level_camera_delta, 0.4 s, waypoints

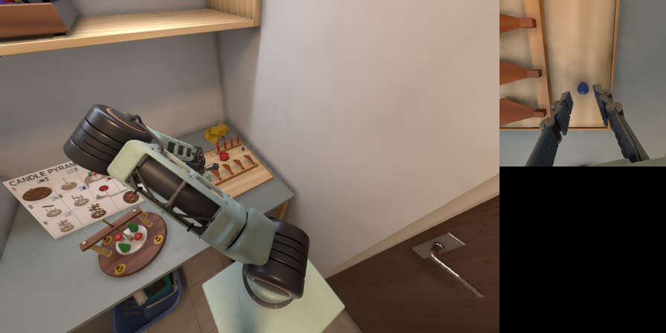R -221 720 455, -1 100 0, 73 0 -68, 39. Base. Camera 789, 0 74 67, 100 0 0

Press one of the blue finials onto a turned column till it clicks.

R500536500500500500493 B500500500
